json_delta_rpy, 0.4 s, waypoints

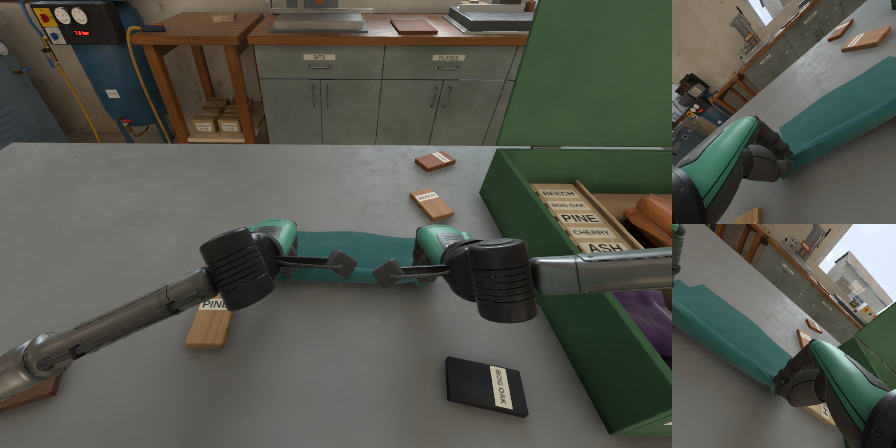R 486 -140 838, 19 0 -98, 98 0 19, 0, tips 14 39 125, 21 50 125, 3 49 126, -12 47 122, -28 49 110. L 501 79 837, 20 0 -98, -98 0 -20, 0, tips 14 -37 126, 20 -52 126, 4 -50 127, -12 -47 122, -28 -49 109. Base. Head 0 32. Camera 173 0 1240, 73 0 -68, 0 -100 0

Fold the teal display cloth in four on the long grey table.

{"right": {"position": {"x": -14.9, "y": -0.1, "z": -12.5}, "thumb": {"thumb_x": 3.0, "thumb_y": 16.6, "thumb_z": -5.8}, "index": {"index_x": -0.6, "index_y": -9.9, "index_z": -3.6}, "middle": {"middle_x": 0.9, "middle_y": -4.4, "middle_z": -2.3}, "ring": {"ring_x": 0.0, "ring_y": -0.1, "ring_z": 0.0}, "little": {"little_x": 0.1, "little_y": 0.0, "little_z": 0.0}}, "left": {"position": {"x": -14.2, "y": -0.3, "z": -11.5}, "rotation": {"roll": 0.0, "pitch": -0.4, "yaw": 0.0}, "grip": 0.01, "thumb": {"thumb_x": 2.4, "thumb_y": -20.9, "thumb_z": -7.5}, "index": {"index_x": -0.5, "index_y": 10.0, "index_z": -3.9}, "middle": {"middle_x": 0.8, "middle_y": 7.8, "middle_z": -3.9}, "ring": {"ring_x": 0.0, "ring_y": 0.1, "ring_z": 0.0}, "little": {"little_x": 0.1, "little_y": 0.0, "little_z": 0.0}}, "base": {"forward": -0.1, "left": 0.0, "turn_left": 0.0}, "head": {"pan": -0.1, "tilt": 0.0}}
